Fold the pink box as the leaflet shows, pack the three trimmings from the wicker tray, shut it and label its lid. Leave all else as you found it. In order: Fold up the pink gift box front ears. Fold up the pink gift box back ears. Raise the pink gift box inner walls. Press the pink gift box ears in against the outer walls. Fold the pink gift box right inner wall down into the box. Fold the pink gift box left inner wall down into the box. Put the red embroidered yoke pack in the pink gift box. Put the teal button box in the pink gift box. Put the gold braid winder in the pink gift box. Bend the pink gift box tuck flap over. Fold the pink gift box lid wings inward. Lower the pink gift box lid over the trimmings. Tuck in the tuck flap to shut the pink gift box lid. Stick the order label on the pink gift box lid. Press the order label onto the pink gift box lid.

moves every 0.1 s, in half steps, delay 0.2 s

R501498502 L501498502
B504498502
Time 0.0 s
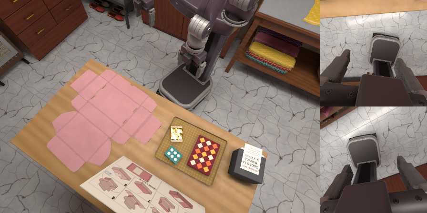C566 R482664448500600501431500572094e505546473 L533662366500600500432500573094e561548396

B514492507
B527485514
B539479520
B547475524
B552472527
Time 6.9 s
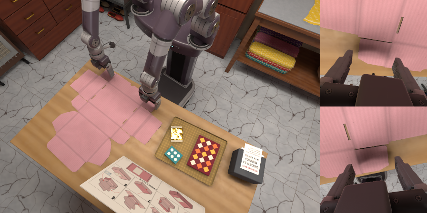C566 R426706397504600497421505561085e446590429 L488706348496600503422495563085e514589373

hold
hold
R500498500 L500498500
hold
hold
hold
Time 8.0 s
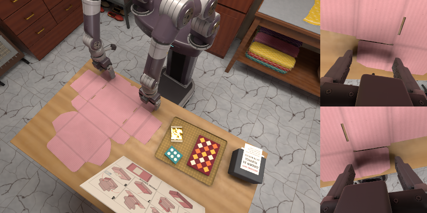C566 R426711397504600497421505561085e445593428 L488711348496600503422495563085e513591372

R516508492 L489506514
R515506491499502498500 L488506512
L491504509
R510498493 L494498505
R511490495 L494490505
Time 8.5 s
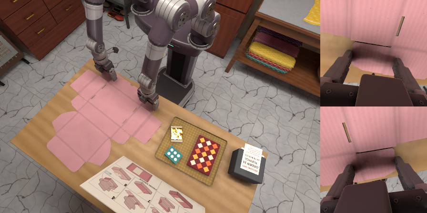C566 R428713396502600498421503562087e446595425 L486713350497600502422497563087e510594372

R511478495 L493476508
R513466494 L490464511
R517460490496500495507 L487460515504500505507
R520462486494500492500 L483462517506500508500
R523464483490500487500 L480464518510500513500
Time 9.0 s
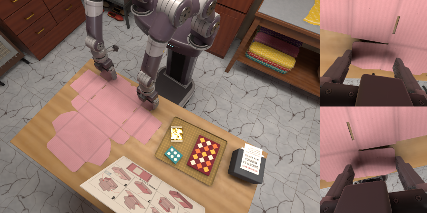C566 R429707395502600498422503562088e448591427 L485707350497600502422497563088e512590374

R522466485485500483500 L480466518515500517500
R507474497482500475500 L494474507520500524500
R489482510479500470500 L513482494523500527500
R474490521479500470500 L527490481522500529500
R464498528479500474460 L536496472520500528460
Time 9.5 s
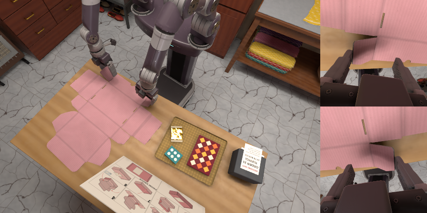C566 R430700394518597486424523560085e446587433 L484700352483597515424477561085e518586373

R460516536480500476460 L545516468519500527460
R455530536481500478460 L548532467517500523460
R470526525490500487485 L531524477510500513485
hold
L504500500
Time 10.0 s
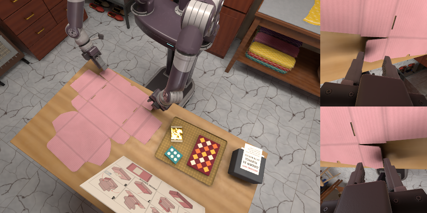C566 R421703401536588471430547555035e434594440 L493703344464589529431454555035e528592362

L503498503
R501498502500500500500
hold
hold
hold
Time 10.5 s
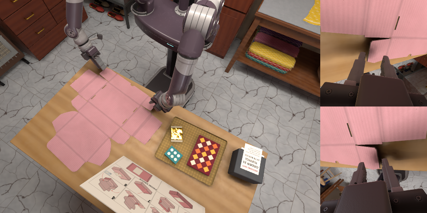C566 R420704402537588471431547555035e431595441 L494704344464588529431453555035e529594361

hold
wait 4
R512524497495500494500 L493524510505500506500
R522546490490500489500 L483544517508500512500
R526538486 L478538519507500510500
R524508485497500497500 L478508519
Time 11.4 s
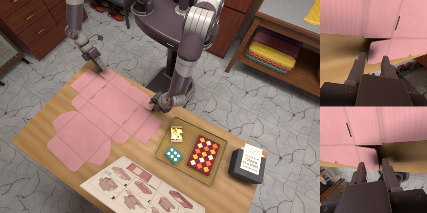C566 R423709401540586468433552553035e429600440 L492708345460586532433449554035e529598358

R531476481 L479474521
R533452476500500500500 L472456526
R539448471505500506500 L464452532496500495500
R548460467510500511500 L456462538490500487500
R548480467515500517500 L456480538486500480500
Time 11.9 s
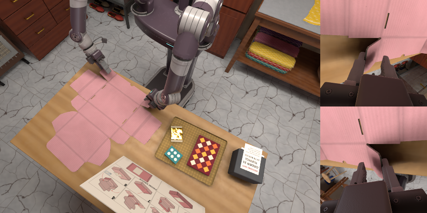C566 R429704395540586468433552553035e433597438 L486704350459585532433448553035e526596361

R544498471517500523500 L459496535483500477500
R543508469518500525500 L458508533481500478500
R542514467515500522500 L460514532482500480500
R538522472513500518500 L463524530485500483500
R530528479508500512500 L472530524490500487500
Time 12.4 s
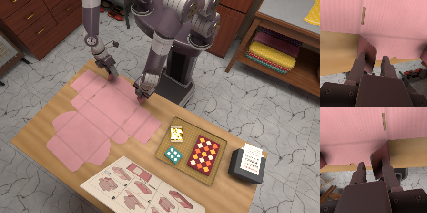C566 R440702387524595481425530559035e447589431 L475702359476595519426470560035e516588374

R521534488505500506500 L483534517495500494500
R511536495 L493534508
R504526498 L499524503
R499508503498500501511 L503510501500500500511
R487476510497500503500 L511478490496500500500
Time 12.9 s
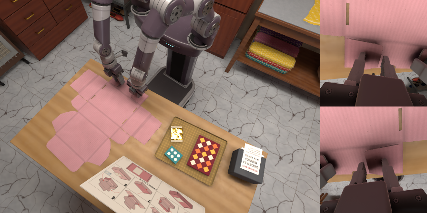C566 R445710383516598488423520561035e453593422 L470710363484598513424480561035e506593378

R473448517496500506510 L525450477492498502509
R453418517496502511500 L531418457488498503500
R436408514496502511511 L531406439487498501510
R413428492496502511500 L515426414489500501500
R394460465496500511510 L494458388488500499511
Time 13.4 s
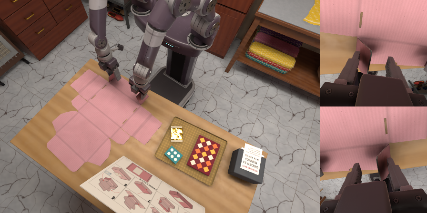C566 R436696386510598484422517561066e453584431 L475697355482598505423483562066e514583380

R385490443497500512500 L475490375488498499500
R388510430497502512509 L462510374487498500509
R402528422497502512500 L449528385487498501500
R416540418494502511500 L441538397487498501500
R427546419494502511500 L440544409486498502500
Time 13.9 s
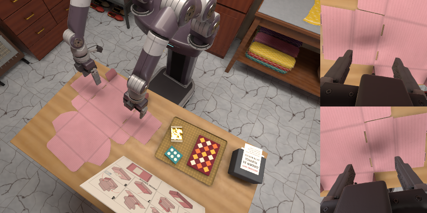C566 R411693374501598482422512561085e444589428 L469694328482598497423488563085e514588371

R433544423495502513500 L442544417486498502500
R448536436495502513500 L454536433486498502500
R463526453494502511500 L466526450486498502500
R479512474495500509500 L481512473
R492502493
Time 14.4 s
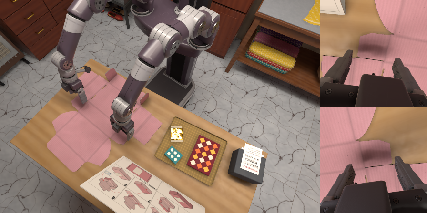C566 R394704355492598480422506562085e436611415 L454704307482597487422494563085e504610360

hold
hold
R495518503498502501500 L499516498
R490536502 L496534495500502500500
R494538501500502500500 L495538498
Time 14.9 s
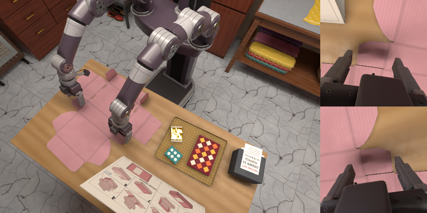C566 R392705353489597478421505562085e435615414 L453706304481597484422495562085e503614359

R504528498 L493528503
R513514494 L492514510
R518506492 L489504514
R516506492 L490504511
R513504494 L493502508501500502500
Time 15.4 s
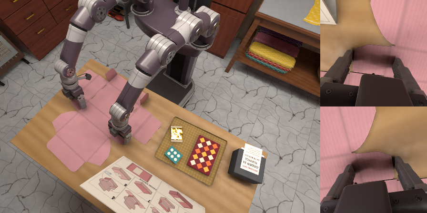C566 R391712352488597478422504563086e434620412 L451713305481597484423496563086e501620358

R511498495 L493496508
R511490495 L494488507
R513476494 L493474508
R515464493 L492464510
R517460490496500495500 L487460515503500505500
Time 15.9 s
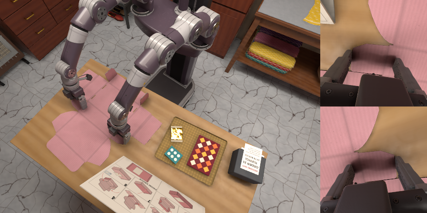C566 R392712352487597479422503563087e435620412 L450712305482597483423497563088e501620359

R520462486494500492500 L483462517505500506500
R524464485490500487500 L480462518510500511500
R524468485487500482500 L482466517515500517500
R510474498485500476500 L494474507520500524500
R492484510480500472500 L515484493523500527500
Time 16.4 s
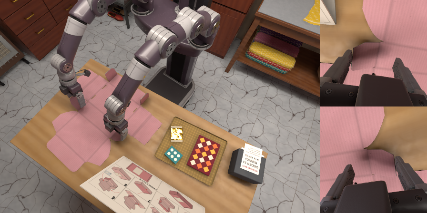C566 R395701350491596475422509562087e436614413 L447701307478597486423492563087e501613360

R473492523478500471500 L528492480524500528500
R463496530477500473460 L537496474522500527460
R458514537479500474460 L547514467521500526460
R456530538481500478464 L548528465517500523467
R470526525489500485500 L531524477511500515500
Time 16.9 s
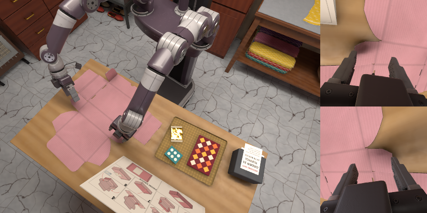C566 R389699354513590459427537558056e428614420 L453699303457590504428463559053e510613353

L514510491503500507500
hold
hold
hold
hold
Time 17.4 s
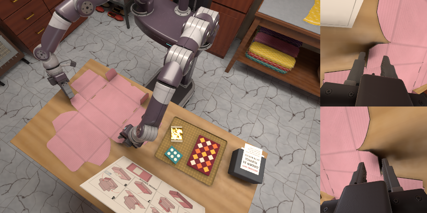C566 R384703358520586453431547555035e420622425 L458703299449586510432453556035e517621347

R510526498495502494500 L491524509505500506500
R521546493490502489500 L483546517510498511500
R525540488493500490500 L481540520
R524508485 L478510519502500504500
R530476479 L475474523
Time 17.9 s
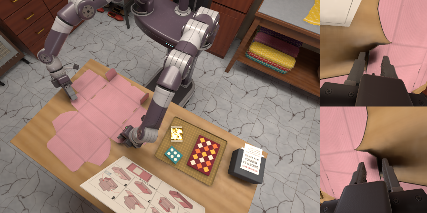C566 R387709357524583449434552554035e420626424 L456709301445583513433448553035e516626346

R532450474499500503500 L472450524500500500500
R541444470503500507500 L462446533496500495500
R549458468510500511500 L457458540490500487500
R548480467515500517500 L457478540486500480500
R545498468517500523500 L460498536482500475500
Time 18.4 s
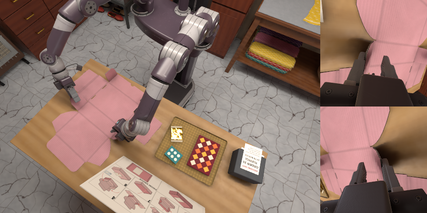C566 R395701350522584451432550554035e424619422 L448701307447584511433450555036e512620350

R544508466518500525500 L459508535480500476500
R545514468517500523500 L460514532481500478500
R540522473514500520500 L463522530485500483500
R532530479510500513500 L472530524490500487500
R521536488505500506500 L483536517
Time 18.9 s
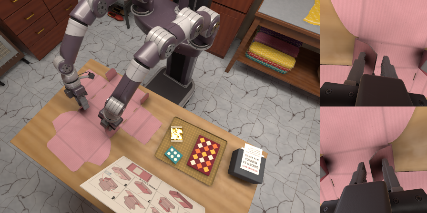C566 R407703341503594466425525561035e439615411 L436703316466594496425475561036e499615362

R511536495 L493536508
R503524501 L500524504498500501500
R500508504500500500512 L503508503499500498512
R492476517504500500500 L519474498502500495500
R484444532511498499524 L535442490505500491520
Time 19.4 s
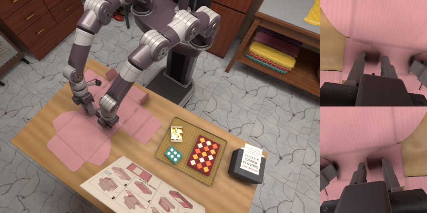C566 R409710339501595468424521561035e440620408 L433710319469595494424479562035e496620363

R472412553513498499500 L559412484504502489500
R459400574513498499512 L580400478503502488512
R448424597513498499500 L607426475505502487500
R439458616515498500512 L629460469504500485512
R438490628517498499500 L640490468504500485500
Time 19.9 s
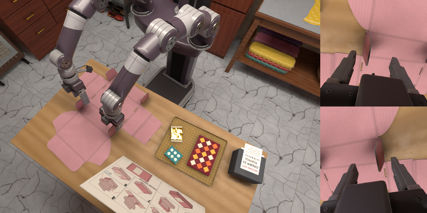C566 R402693351502597476423516562071e439608414 L447693315477597497423484562071e502608363

R444510627515500500500 L636508475505502487500
R466540613515500500500 L616540495505502487500
R493566589514498498500 L589566516504502485500
R508572565514498498500 L561572522504502485500
R511558543513498500503 L539558522505500487503
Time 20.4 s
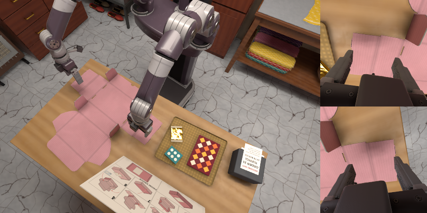C566 R391696381503599489423509563083e431599427 L479696310488599501422490562083e516599358

R510530522509500500500 L520532515503500492500
L510510507
hold
hold
hold
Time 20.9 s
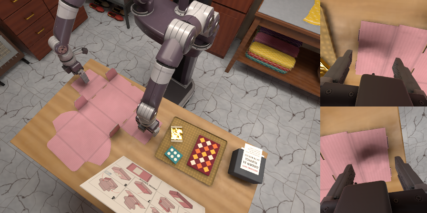C566 R393706388504600496422506563086e429603427 L486706313496600503422495563086e516603356

R501500502
hold
hold
hold
R503516503 L503516505
R507534506 L503534507500502500500
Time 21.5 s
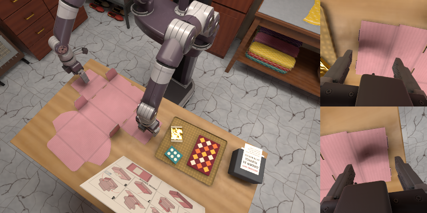C566 R393706388504600496422505563086e429603427 L486706313496600503422495563086e516603356

R510540502 L502540508
R508530498 L497530508
R513516494 L492514510
R515506491 L488504512
R515506491 L487504510
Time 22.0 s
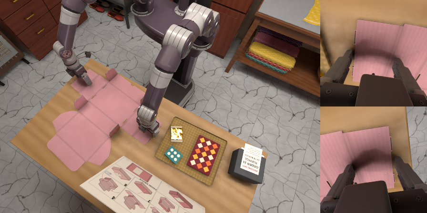C566 R394713388504600497422505563086e429607425 L486713314496600503423495563087e515607355

R512504492 L492502506501500502497
R510498493 L494496505
R510490493 L493488508
R511476495 L492474510
R513464494 L491464513
